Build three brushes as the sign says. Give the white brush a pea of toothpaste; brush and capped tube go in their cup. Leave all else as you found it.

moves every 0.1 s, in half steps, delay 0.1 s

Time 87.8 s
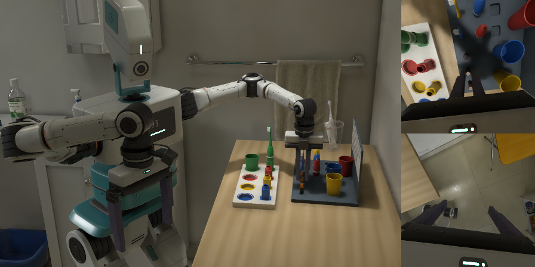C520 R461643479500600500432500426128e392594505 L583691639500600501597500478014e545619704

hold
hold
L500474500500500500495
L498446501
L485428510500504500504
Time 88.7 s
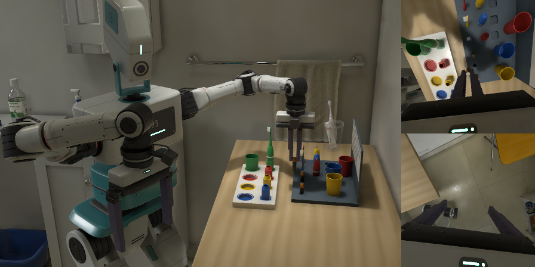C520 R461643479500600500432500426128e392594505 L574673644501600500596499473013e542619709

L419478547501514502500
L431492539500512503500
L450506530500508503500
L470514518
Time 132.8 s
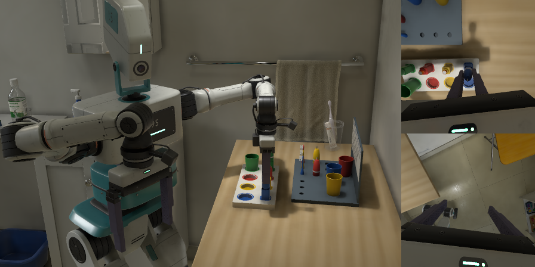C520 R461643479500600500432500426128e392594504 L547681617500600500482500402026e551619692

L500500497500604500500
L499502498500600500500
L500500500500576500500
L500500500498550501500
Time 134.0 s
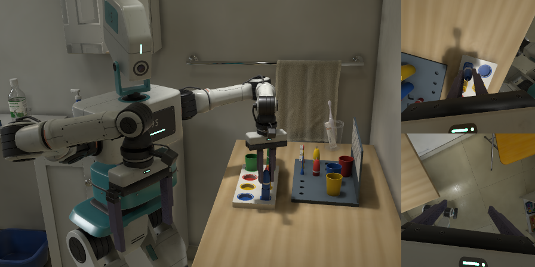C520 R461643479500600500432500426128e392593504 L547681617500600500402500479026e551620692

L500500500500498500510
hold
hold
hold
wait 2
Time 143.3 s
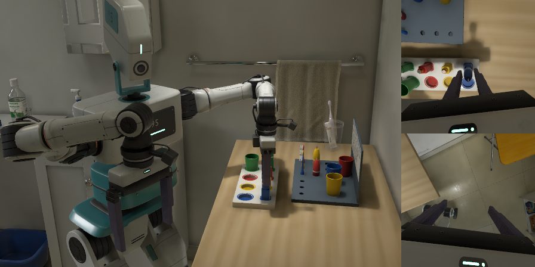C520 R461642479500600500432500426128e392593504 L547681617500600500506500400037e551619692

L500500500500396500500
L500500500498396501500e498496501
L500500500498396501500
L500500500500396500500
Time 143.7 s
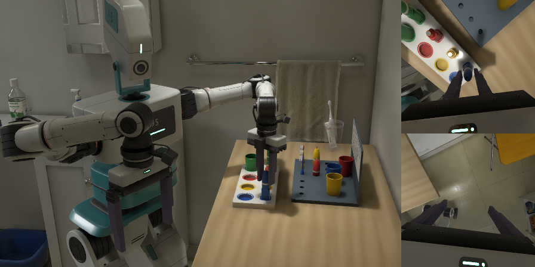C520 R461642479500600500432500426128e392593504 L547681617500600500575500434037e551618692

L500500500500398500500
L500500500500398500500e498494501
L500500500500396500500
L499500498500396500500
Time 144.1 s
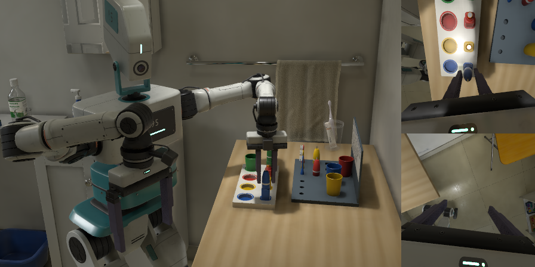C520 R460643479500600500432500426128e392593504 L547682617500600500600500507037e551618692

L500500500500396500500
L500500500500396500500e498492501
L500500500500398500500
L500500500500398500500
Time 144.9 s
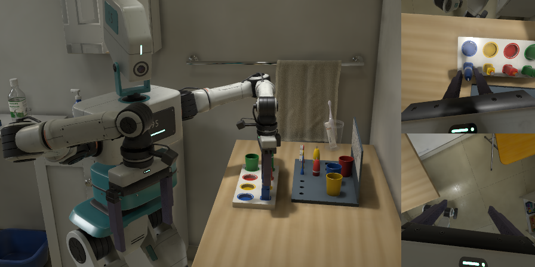C520 R461642479500600500432500426128e392594505 L547681617500600500491500600037e551617692

L500500500500404500464
L500500500500438500500
L500500500500474500500
L500500500500492500500
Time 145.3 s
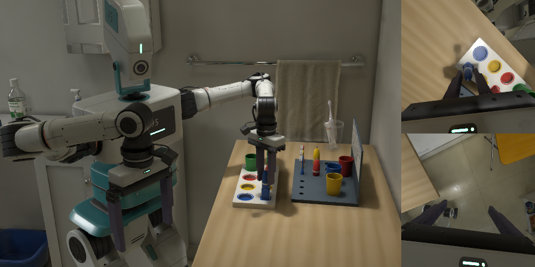C520 R461643479500600500432500426128e392593504 L547681617500600500438500578037e551617693

hold
hold
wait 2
L500500500500544500500
L500500500500588500500e498494501
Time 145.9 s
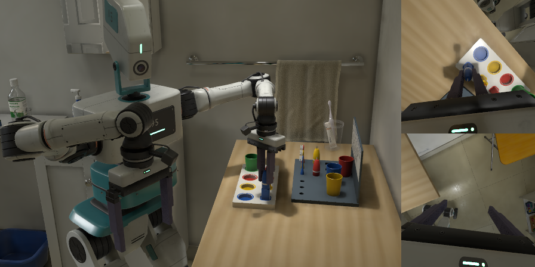C520 R461643479500600500432500426128e392593504 L547681617500600500436500577026e551617693

L500500500500602500500
L500500500500604500500
L500500500500604500500
L500500500500604500500
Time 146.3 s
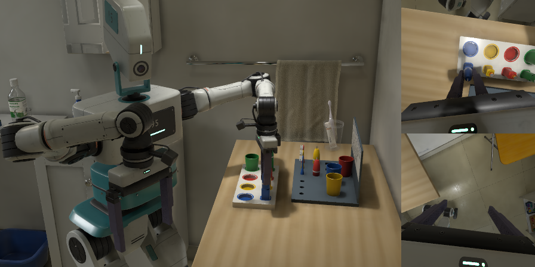C520 R460643479500600500432500426128e392594504 L547681617500600500504500600026e551617693

L500500500500604500500
L500500500500604500500e500498500
L500500500500604500500
L500500500500604500500
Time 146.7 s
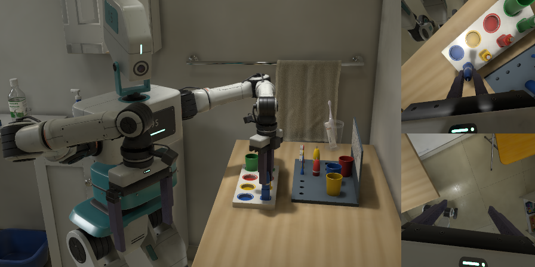C520 R461642479500600500432500426128e392593504 L547681617500600500574500567026e551617692

L500500500500604500500
L500500500500604500500
L500500500500604500500e500500503
L500500500500604500500
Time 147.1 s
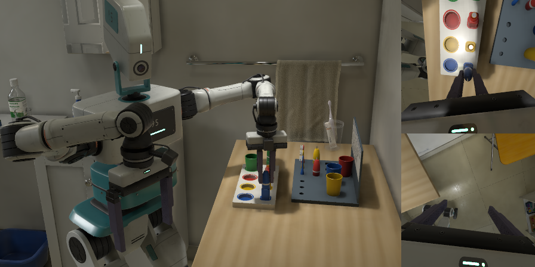C520 R461643479500600500432500426128e392593504 L547682617500600500600500494026e551618692

L500500500500604500500
L500500500500600500500e500500500
L500500500500578500500
L500500500500556500500
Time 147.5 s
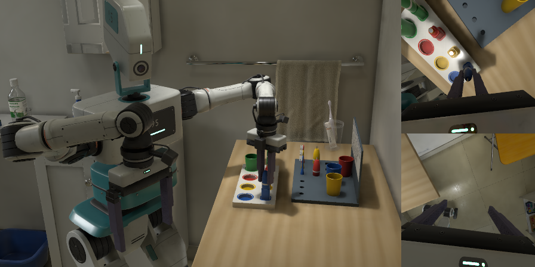C520 R461642479500600500432500426128e392593504 L547682617500600500566500425026e551618692

L500500500500548500500
L500500500500546500500
L500500500500544500500
L500500500500544500500
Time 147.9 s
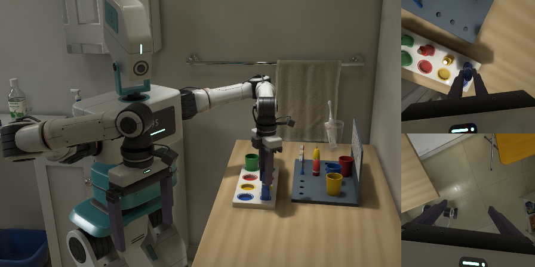C520 R461643479500600500432500426128e392593504 L547682617500600500532500405026e551619692

L500500500500546500500
L500500500500546500500e498492501
L500500500500544500500
L500500500500542500500
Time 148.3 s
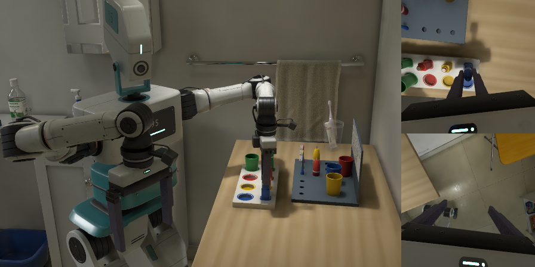C520 R460643479500600500432500426128e392594505 L547682617500600500498500400026e551618692

L500500500500534500500
L500500500500522500500
L500500500500516500500
L500500500500516500500
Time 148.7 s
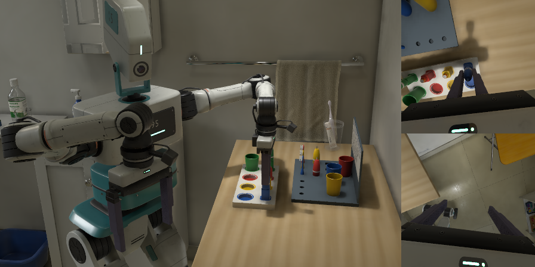C520 R461642479500600500432500426128e392594505 L547682617500600500473500404026e551618692

L500500500500516500500
L500500500500500500500
hold
hold
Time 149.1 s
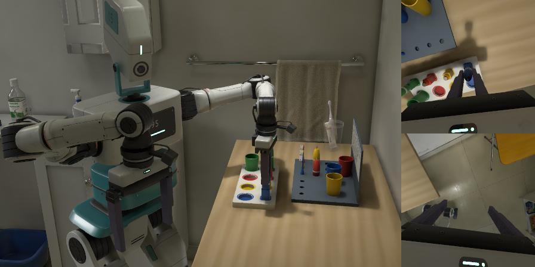C520 R461643479500600500432500426128e392594505 L547682617500600500467500406026e551619692

hold
hold
L500500500500516500500
L500500500500530500500
L500500500500538500500
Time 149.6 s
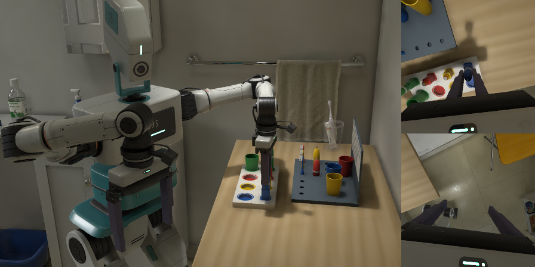C520 R461643479500600500432500426128e392594505 L547682617500600500464500407026e551619692

L500500500500540500500
L500500500500536500500
L498500501500530500500
L498500501500518500500
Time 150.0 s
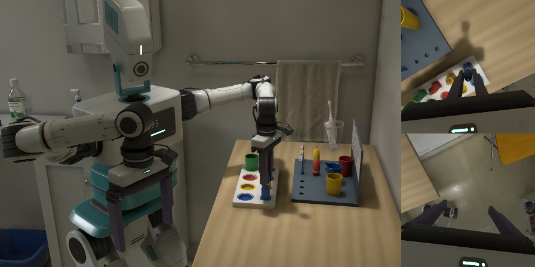C520 R461643479500600500432500426128e392594505 L547682617500600500441500419026e551619692

L500500500500508500500
hold
hold
L500500500500486500500
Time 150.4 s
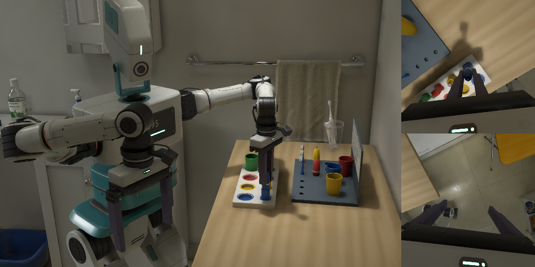C520 R460643479500600500432500426128e392594505 L547682617500600500435500424026e551619692

L500500500500474500514
L500500500500480500500
L500500500500490500500
hold
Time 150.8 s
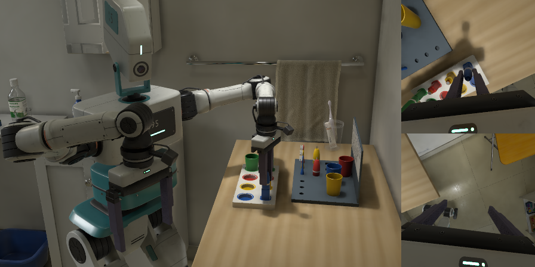C520 R461643479500600500432500426128e392594505 L547682617500600500446500416039e551619692

hold
hold
hold
L500474500
L501442502
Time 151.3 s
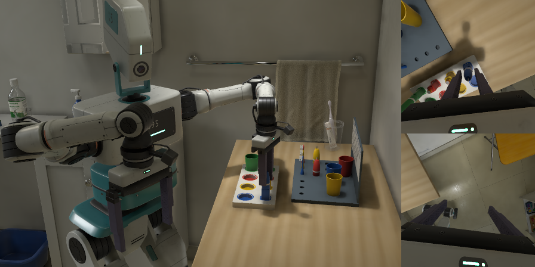C520 R461643479500600500432500426128e392594505 L547681617500600500447500415040e551619692

L501414502500498500500e499470493
L505404506500492500500e496460495
L521424524500470500500e491474514
L538456547501446502500
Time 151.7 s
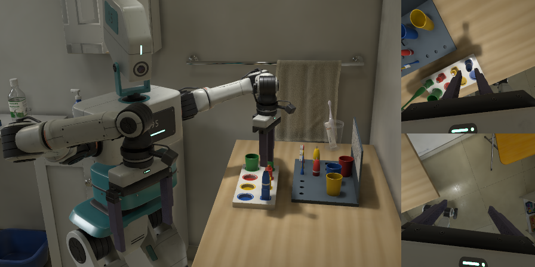C520 R460643479500600500432500426128e392594505 L548662619501600500452500412040e551613692

L548486559501432502500
L551504562500428500500
L552512563500428500500
L552512563502428499500
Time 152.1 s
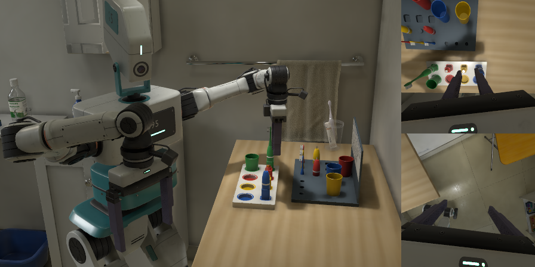C520 R461643479500600500432500426128e392594505 L559660631500600500502500400040e547615701

L554510562502428499500
L552510560500428500500
L551510562500428500500
L551510562502428499500
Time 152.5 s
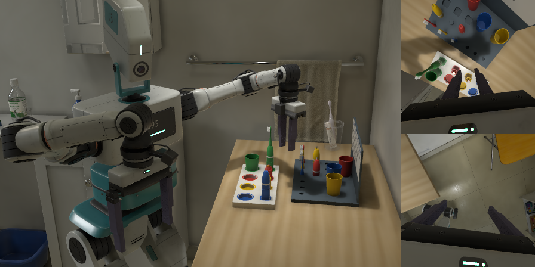C520 R461643479500600500432500426128e392594505 L570662645499600500555500416040e542619709

L552510560502428499500
L552510560502428499500
L551510562500428500500
L552510563500428500500
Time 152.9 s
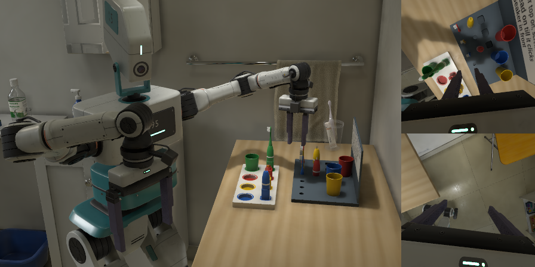C520 R461643479500600500432500426128e392594505 L582664659499600500591501459040e538622714

L554510562502428499500
L552510560502428499500
L551510562502428499500
L551510562502428499500
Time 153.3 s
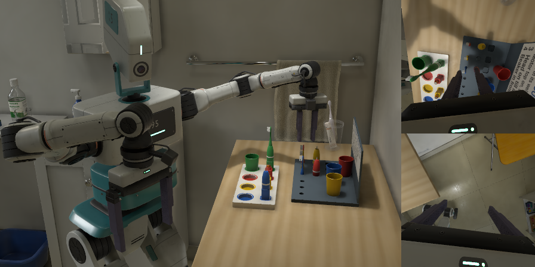C520 R461643479500600500432500426128e392594505 L593667673499600500599501514040e537623716

L552510560502428499500
L550514557502432499500
L541524547500446497500
L529532533500462497500
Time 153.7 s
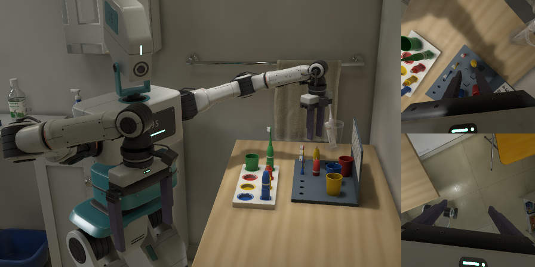C520 R461643479500600500432500426128e392594505 L604670686499600500578501562040e538622715

L516528518502480499500
L505520506502492499500
L503510500
L500504500
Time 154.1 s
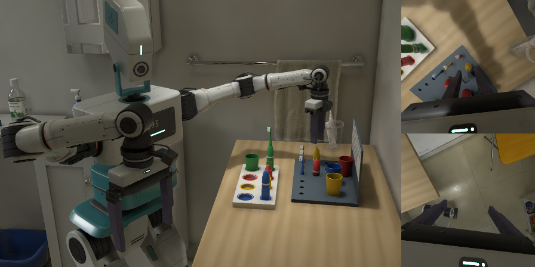C520 R461643479500600500432500426128e392594505 L607675690500600500568500573040e538623714

hold
hold
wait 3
L502522499
L503546500
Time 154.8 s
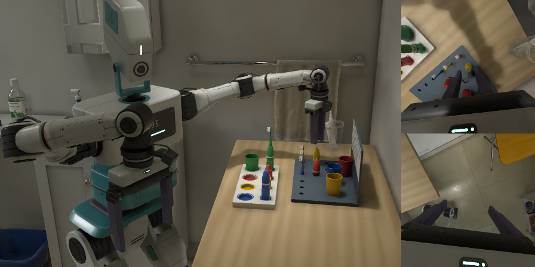C520 R461643479500600500432500426128e392594505 L607676690500600500569500573040e538623715

L501562502
L500566500
L500556500
L500542500
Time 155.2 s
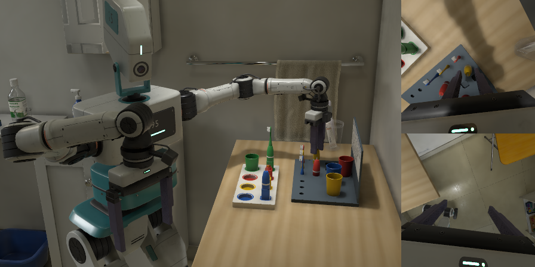C520 R461643479500600500432500426128e392594505 L608688690500600500569500573040e537625715

L500522500
hold
L500500500
L500500500500500500481
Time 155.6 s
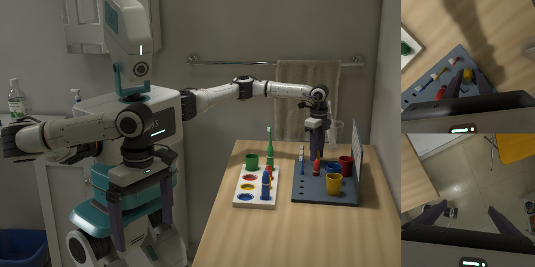C520 R460643479500600500432500426128e392594505 L608694690500600500569500573040e537625716

hold
hold
hold
hold
hold
L500500500500500500493
L500500500500500500504
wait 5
L499474498
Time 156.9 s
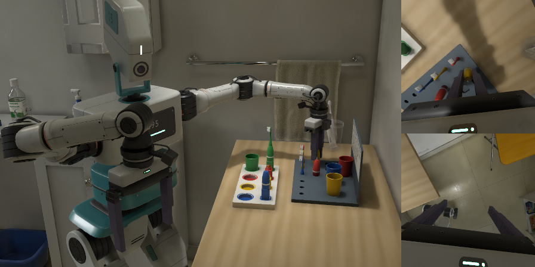C520 R461643479500600500432500426128e392594505 L608694690500600500569500573026e537625716

L497444497500498500500
L487424488500494500500
L473416475500490500500
L455426460501484502500
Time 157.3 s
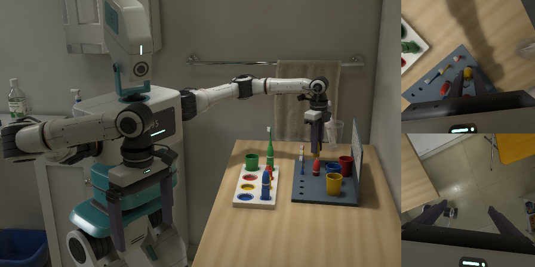C520 R461643479500600500432500426128e392594505 L606683688500600500567500574026e537624716

L440446446500478503500
L432470437500476503500
L428488432500474503500
L426498429498474501500
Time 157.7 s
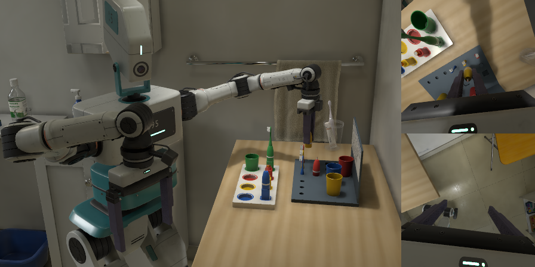C520 R460643479500600500432500426128e392594505 L594671677501600500555499583026e535624718

L423502429498472501500
L423502429498472501500
L424504428498472504500
L424506428498472504500
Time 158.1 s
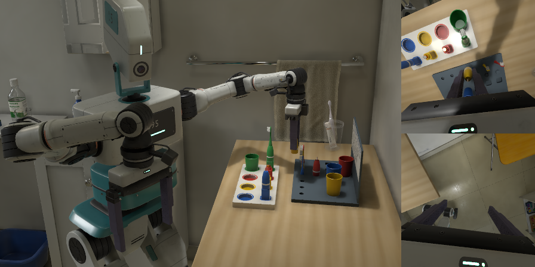C520 R460642479500600500432500426128e392594505 L578670662501600501537499593026e534624719

L424506428498474501500
L424504428498474501500
L427506431500474503500
Re500500500 L439516445500478503500e523490472
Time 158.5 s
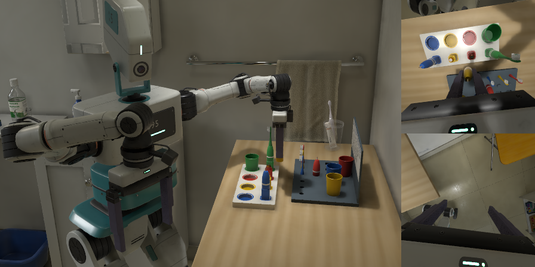C520 R460642479500600500432500426128e392594505 L561671646501600500517500599026e538623715

L456524459498484501500
L475522474498490501500
L488518489498496501500
L497510497
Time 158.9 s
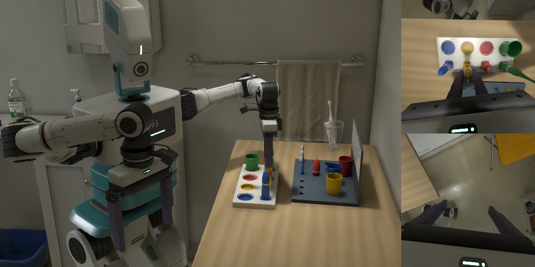C520 R460643479500600500432500426128e392594505 L551675637500600501504499600026e542622710

L500504500
hold
L500500500
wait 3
L500502500
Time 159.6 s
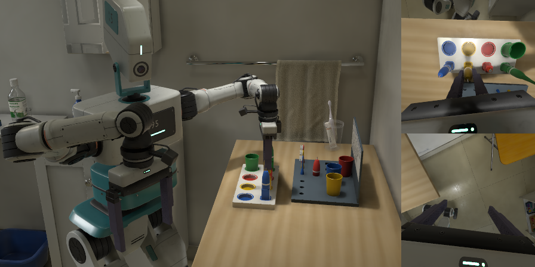C520 R461643479500600500432500426128e392594505 L551677636500600500504500600026e542622710

L500506500
L500510500
L500510500
L500510500
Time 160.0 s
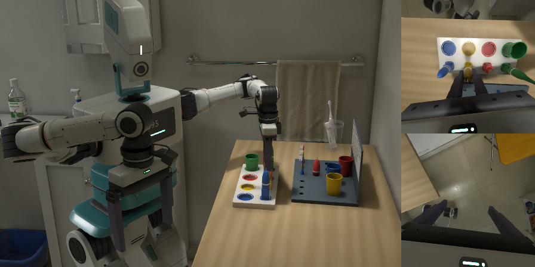C520 R461643479500600500432500426128e392594505 L551678636500600500504500600026e541622710

L500510500
L500510500
L500510500
L500508500
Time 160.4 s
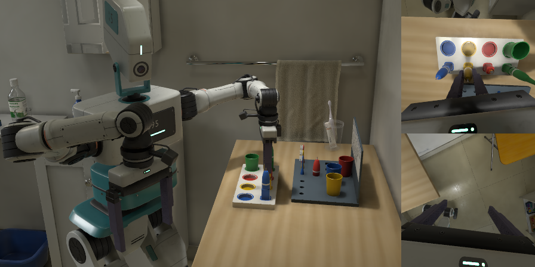C520 R461643479500600500432500426128e392594505 L551680636500600500504500600026e541623710

L500500500
hold
hold
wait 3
L500500500500542500500
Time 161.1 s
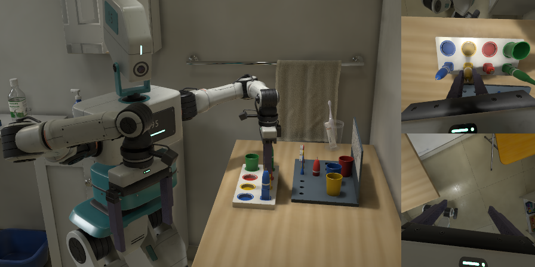C520 R460643479500600500432500426128e392594505 L551680636500600500504500600026e541623710

L500502500500584500500
L500502500500600500500
L500504500500600500500
L500504500500600500500
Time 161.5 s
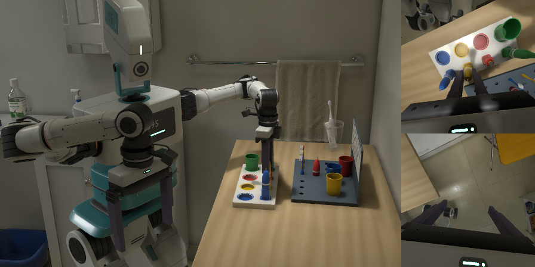C520 R460642479500600500432500426128e392594505 L551681636500600500552500585026e541623710

L500504500500596500500
L500504500500572500500
L500504500500548500500
L500504500500536500500
